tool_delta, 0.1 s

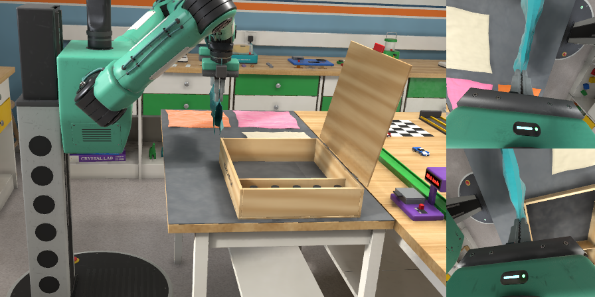R 5 403 1656, 0 100 9, 100 0 9, 2. L -13 403 1882, 0 100 -9, -100 0 -9, 2. Base. Camera 628, 2 33 94, 100 -5 0

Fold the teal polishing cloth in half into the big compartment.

R461514495500499500498 L539488503500500499498 B500500500
